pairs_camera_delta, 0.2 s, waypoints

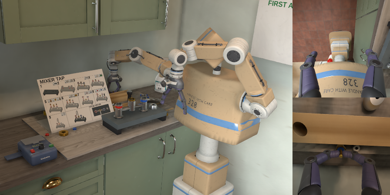R -230 -25 2330, -5 93 35, -75 20 -63, 3, tips 0 -11 129, 0 9 130. L 128 41 1576, -5 93 35, -66 -30 69, 126, tips 0 75 146, 0 -74 147. Base. Camera 864, 6 -93 -35

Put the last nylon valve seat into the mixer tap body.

R: position x=+1 y=-5 z=+0 rotation rx=+0.0 ry=-0.3 rz=+0.1 grip=-3 thumb thumb_x=+0 thumb_y=+5 thumb_z=-3 index index_x=+0 index_y=-9 index_z=-5 | L: position x=+0 y=+0 z=+0
